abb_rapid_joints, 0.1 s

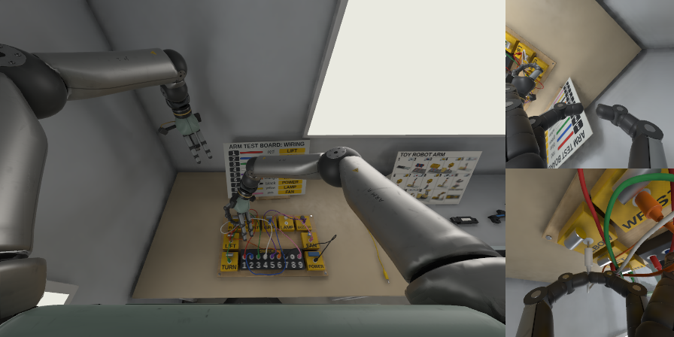R joints 76 1 -118 62 -46 33 -67, 446 98 80, -42 40 -81, -70 -71 1, 0, tips 0 -10 129, 23 103 128, 0 5 132, -23 103 128. L joints 111 23 -124 67 -74 28 -13, 658 240 340, 0 -1 -100, 82 57 0, 16, tips 0 18 129, 23 -103 129, 0 -16 131, -23 -103 129. Torso joints 839. Base. Head 0 49. Camera 134 2 803, 66 0 -75, 0 -100 0
T_ROB_R: MoveAbsJ [75.7,1.0,-117.9,62.1,-46.2,33.2,-67.1], vmax, fine, tool0;
T_ROB_R: g_MoveTo 0.0;
T_ROB_R: Set_thumb [0.0,-9.8,129.2];
T_ROB_R: Set_index [23.0,103.4,128.2];
T_ROB_R: Set_middle [0.0,4.8,131.6];
T_ROB_R: Set_ring [-23.0,103.2,128.1];
T_ROB_L: MoveAbsJ [111.3,23.0,-124.0,66.9,-73.6,27.8,-13.0], vmax, fine, tool0;
T_ROB_L: g_MoveTo 16.5;
T_ROB_L: Set_thumb [0.0,17.8,128.8];
T_ROB_L: Set_index [23.0,-102.8,129.1];
T_ROB_L: Set_middle [0.0,-16.3,130.9];
T_ROB_L: Set_ring [-23.0,-102.9,129.0];
Set_torso [838.9];
Set_base [0.0,0.0,0.0];
Set_head [0.1,48.8];

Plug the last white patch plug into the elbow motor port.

T_ROB_R: MoveAbsJ [74.6,4.8,-115.3,64.9,-45.2,30.0,-64.0], vmax, fine, tool0;
T_ROB_R: Set_thumb [0.0,-2.2,124.4];
T_ROB_R: Set_index [23.0,102.9,128.9];
T_ROB_R: Set_middle [0.0,-8.6,122.5];
T_ROB_R: Set_ring [-23.0,103.1,128.1];
T_ROB_L: MoveAbsJ [111.3,22.9,-124.1,66.7,-73.6,27.9,-13.1], vmax, fine, tool0;
T_ROB_L: g_MoveTo 16.4;
T_ROB_L: Set_thumb [0.0,18.4,128.7];
T_ROB_L: Set_index [23.0,-102.6,129.3];
T_ROB_L: Set_ring [-23.0,-102.8,129.1];
Set_head [0.2,48.8];
